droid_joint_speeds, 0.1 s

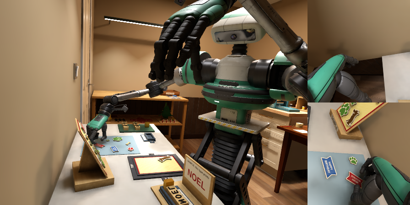R joints 8 62 -13 91 74 -48 -19, 480 -412 17, -1 0 -100, 93 37 -1, 20, tips 17 22 106, 17 71 107, 6 44 74, -10 40 66, -22 39 60. L joints 85 23 -45 73 45 -96 31, 632 150 379, 0 -1 -100, -100 0 0, 96, tips 15 12 123, 21 -106 124, 4 -106 125, -13 -107 122, -28 -104 102. Torso joints 329. Base. Camera 897 356 382, -70 -70 -17, -71 70 8

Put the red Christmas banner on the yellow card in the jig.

[0.02, -0.08, -0.05, -0.07, -0.04, 0.04, -0.05, 0.79, 0.000, 0.000, 0.000, 0.000, 0.000, 0.000, 0.000, 0.000, 0.000, 0.000, 0.000, 0.000, 0.000, 0.000, 0.000, 0.00, 0.00, 0.00, 0.00, 0.00, 0.00, 0.00, 0.00, 0.000, 0.000, 0.000, 0.000, 0.000, 0.000, 0.000, 0.000, 0.000, 0.000, 0.000, 0.000, 0.000, 0.000, 0.000, 0.000, 0.000, 0.000, 0.00]
